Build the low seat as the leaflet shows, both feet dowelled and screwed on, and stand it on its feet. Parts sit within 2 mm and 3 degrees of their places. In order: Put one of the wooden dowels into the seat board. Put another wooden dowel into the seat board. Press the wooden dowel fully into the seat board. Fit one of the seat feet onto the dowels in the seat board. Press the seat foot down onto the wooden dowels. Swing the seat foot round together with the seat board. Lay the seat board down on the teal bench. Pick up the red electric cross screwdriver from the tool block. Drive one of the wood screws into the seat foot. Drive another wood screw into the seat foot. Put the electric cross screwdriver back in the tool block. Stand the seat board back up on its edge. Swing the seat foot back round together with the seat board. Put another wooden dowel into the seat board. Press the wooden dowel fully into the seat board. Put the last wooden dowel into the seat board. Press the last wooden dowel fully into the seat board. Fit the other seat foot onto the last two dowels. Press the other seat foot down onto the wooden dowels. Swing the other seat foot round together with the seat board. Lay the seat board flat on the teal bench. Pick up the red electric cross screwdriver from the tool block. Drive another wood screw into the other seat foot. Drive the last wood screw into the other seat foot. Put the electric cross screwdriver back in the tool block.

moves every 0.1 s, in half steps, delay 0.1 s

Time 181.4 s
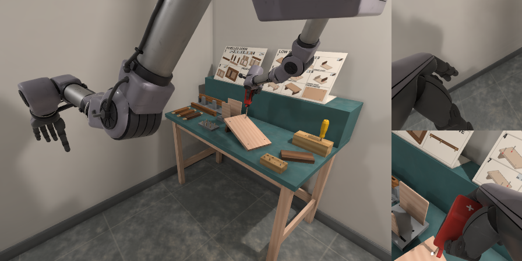C527 R580603560482596522560493580036t514520623i523571625m505571623r488543556l472540551e596534454 L379581397500600500569500428096t515512623i526395624m505394625r484394622l460398603e465533337

hold
hold
hold
hold
hold
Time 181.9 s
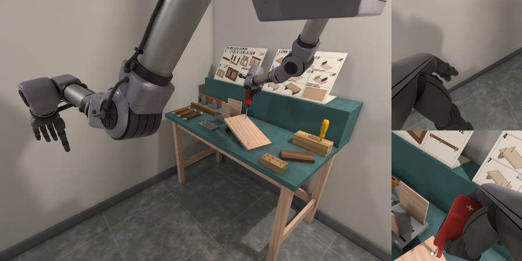C527 R580603560482596522560493580036t514520623i523571625m505571623r488543556l472540551e596534454 L379581397500600500569500428096t515512623i526395624m505394625r484394622l460398603e465533337

hold
hold
hold
hold
R501534484
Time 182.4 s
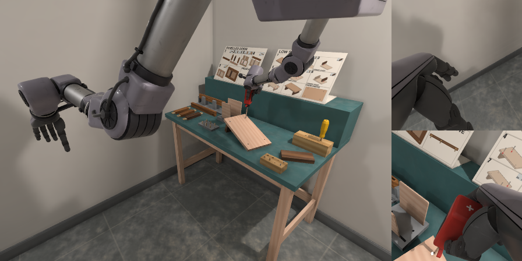C527 R580603560482596522560493580036t514520623i523571625m505571623r488543556l472540551e596534454 L379581397500600500569500428096t515512623i526395624m505394625r484394622l460398603e465533337

R501528488
R500522491498500501500
R501516493500500500500
R503510497
R500504500
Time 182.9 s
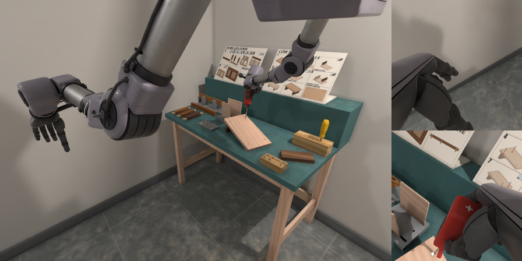C527 R580603560482596522560493580036t514520624i523571625m505571624r488543556l472540551e597534454 L379581396500600500569500428096t515512623i526395624m505394625r484394622l460398603e465533337

R500504500
Rt505535489m500483495
hold
hold
hold
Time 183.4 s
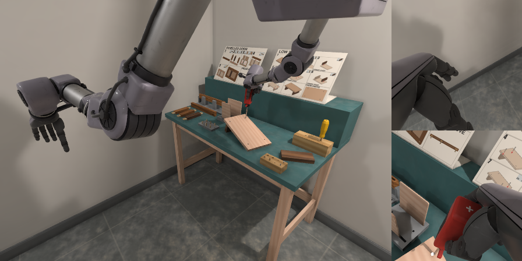C527 R580602560482596521560494580036t513520624i523571625m505572624r488543556l472540551e596533455 L379581396500600500569500428096t515512623i526395624m505394625r484394622l460398603e465533337

hold
hold
hold
hold
hold
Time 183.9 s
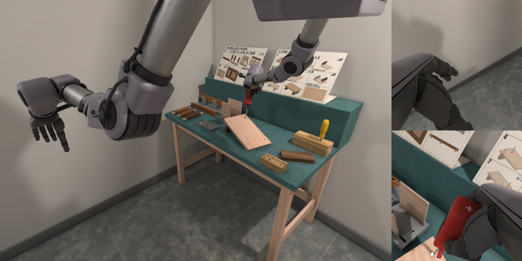C527 R580602560482596521560494580036t513520624i523571625m505572624r488543556l472540551e596533455 L379581396500600500569500428096t515512623i526395624m505394625r484394622l460398603e465533337

hold
hold
hold
hold
hold
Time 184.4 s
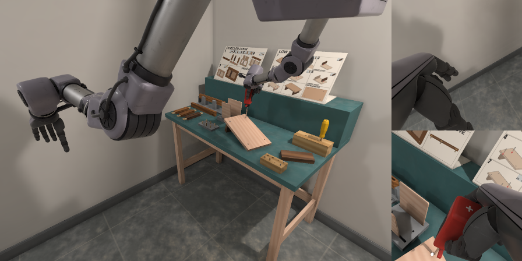C527 R580602560482596521560494580036t513520624i523571625m505572624r488543556l472540551e596533455 L379581396500600500569500428096t515512623i526395624m505394625r484394622l460398603e465533337

Rt506535489
hold
hold
hold
hold
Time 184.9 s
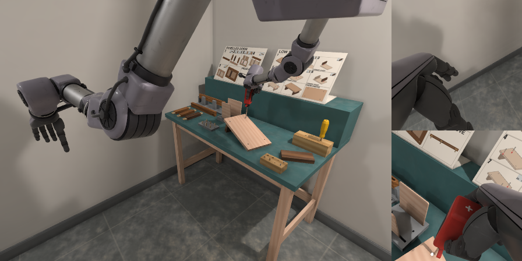C527 R580602560482596521560494580036t514520624i523571625m505571624r488543556l472540551e596533455 L379581396500600500569500428096t515512623i526395624m505394625r484394622l460398603e465533337

hold
hold
hold
hold
hold
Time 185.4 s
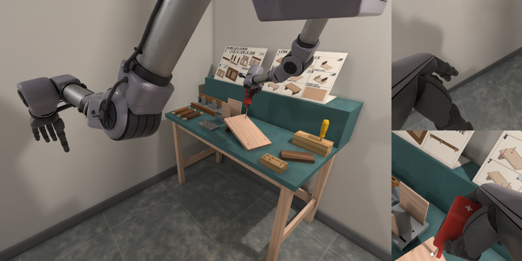C527 R580602560482596521560494580036t514520624i523571625m505571624r488543556l472540551e596533455 L379581396500600500569500428096t515512623i526395624m505394625r484394622l460398603e465533337

hold
hold
hold
hold
hold
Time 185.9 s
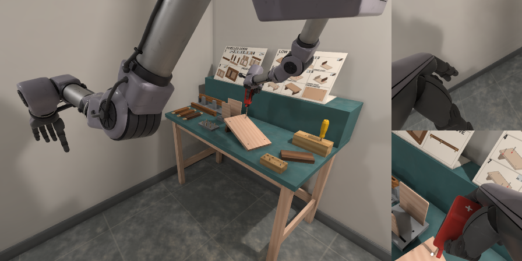C527 R580602560482596521560494580036t515520624i523571625m505571624r488543556l472540551e596533455 L379581396500600500569500428096t515512623i526395624m505394625r484394622l460398603e465533337

hold
R501502497
R501498497
R501492497
R503484497
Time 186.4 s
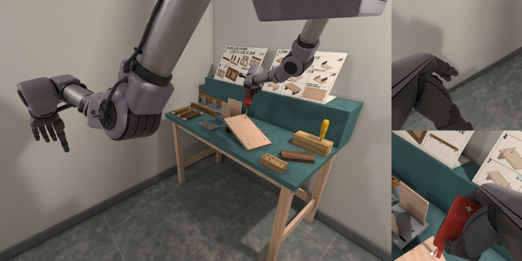C527 R580602560482596521560494580036t514520624i523571625m505571624r488543556l472540551e597533455 L379581396500600500569500428096t515512623i526395624m505394625r484394622l460398603e465533337

R513476490502502499500
R530476480500504500500
R556486459500506500500
R575492443497508499500
R584498435497508499500t503535488m500482493
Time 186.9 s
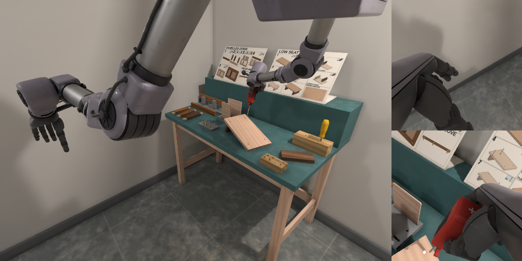C527 R584598556483596522562493578036t515520624i523571625m505571625r488543556l472540551e607535450 L378581396500600500569500428096t515512623i526395624m505394625r484394622l460398603e464533337

R585498437497508499500
R585498437497508499500
R585496437497508499500
R587496436497510499500
R588498433497510499500
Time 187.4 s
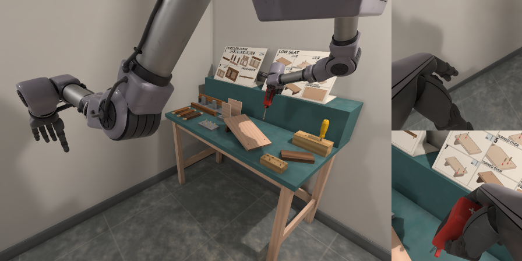C527 R608598538486597521568494573036t514520624i523571625m505571625r488543556l472540551e633530438 L378581396500600500569500428096t515512623i526395624m505394625r484394622l460398603e464533337

R586498434497510499500
R587498436497508499500
R585498437497508499500
R585498437497510499500
R586498434497510499500
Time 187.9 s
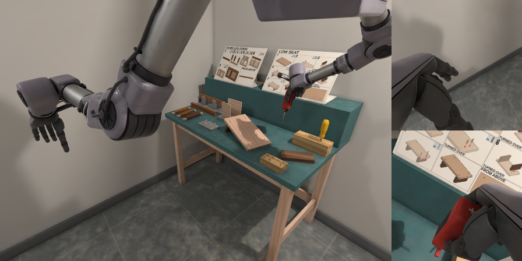C527 R630597521488597521574494567036t513520624i523571625m505571625r488543556l472540551e655514432 L379581396500600500569500428096t515512623i526395624m505394625r484394622l460398603e464533337

R585498437497508499500
R579504442497508499500
R569512449497508499500
R544520467
R517524488499502498500
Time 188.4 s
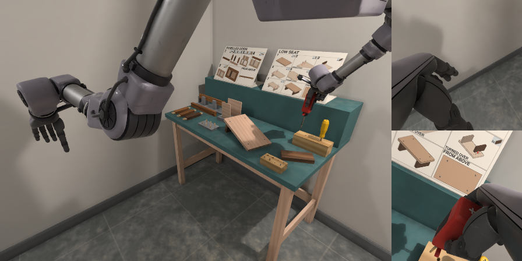C527 R651599505491597520579495561036t513520624i523571625m505571625r488543556l472540551e666497429 L379581396500600500569500428096t515512623i526395624m505394625r484394622l460398603e464533337

R500518500
R498506501
hold
hold
R500502500497502499500
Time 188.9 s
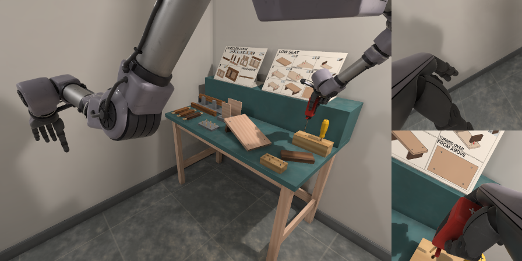C527 R653602504492598520579494561036t513520624i523571625m505571625r488543556l472540551e665501426 L379581396500600500569500428096t515512623i526395624m505394625r484394622l460398603e465533337

R502508499495502498500
R502512499492502497500
R501512497492504497500
R502510499
R502510499497502497500
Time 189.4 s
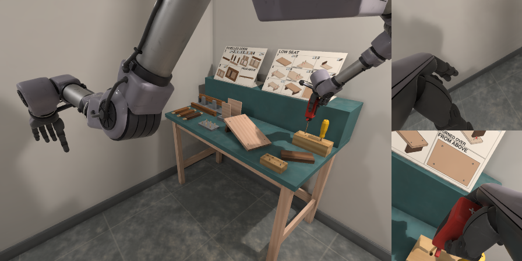C527 R653605503494599515580496559036t513520624i523571625m505571625r488543556l472540551e663504426 L379581396500600500569500428096t515512623i526395624m505394625r484394622l460398603e465533337

R502512499
R498514501500500500500
R500522500t506535489m500481492
R500528500
R500534500
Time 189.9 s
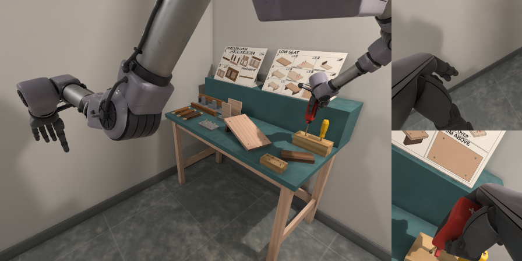C527 R653608503495599514581496559036t513520624i523571625m505571625r488543556l472540551e660510424 L378581396500600500569500428096t515512623i526395624m505394625r484394622l460398603e465533337

R500532500
R501532502
R500532500
R500528500t503535488
R500520500
